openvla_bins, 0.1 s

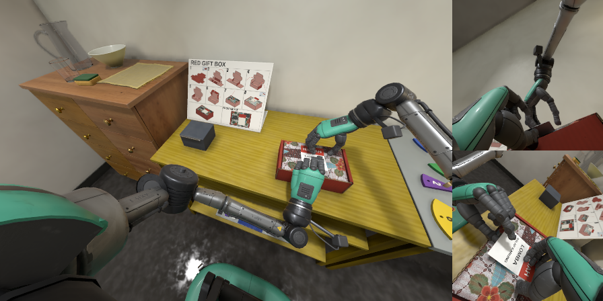R 334 3 526, 17 68 71, -92 -14 35, 35, tips 15 22 124, 21 72 125, 4 72 125, -12 73 121, -27 75 109. L 285 42 472, 53 -49 69, 6 84 55, 17, tips 15 -23 124, 15 -65 125, 7 -43 72, -10 -41 65, -22 -40 58. Base. Camera 1223, -8 -67 -74

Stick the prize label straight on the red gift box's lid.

128 128 128 128 128 128 116 128 128 128 129 129 128 128 128 128 128 128 128 128 128 128 127 130 126 128 128 128 42 128 128 128 128 128 128 128 128 128 128 128 128 128 128 128 128 128 128
